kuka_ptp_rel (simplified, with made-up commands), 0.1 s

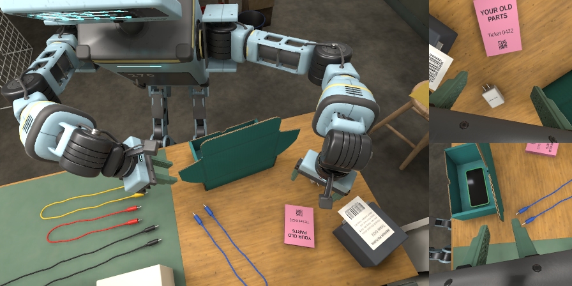R joints 137 -3 -85 53 -54 82 -54, 537 141 201, -20 50 -84, 92 39 2, 35. L joints 138 67 -93 79 95 -103 -17, 526 508 116, -1 -1 -100, -49 -87 1, 98. Torso joints 332. Base. Camera 769 305 763, -49 -9 -87, -7 100 -7

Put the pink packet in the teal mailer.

R: PTP_REL {A1 0.04, A2 0.04, A3 0.00, A4 0.16, A5 -0.01, A6 -0.06, A7 0.11}
L: PTP_REL {A1 -1.34, A2 -3.12, A3 0.05, A4 -3.94, A5 -0.17, A6 1.01, A7 5.15}
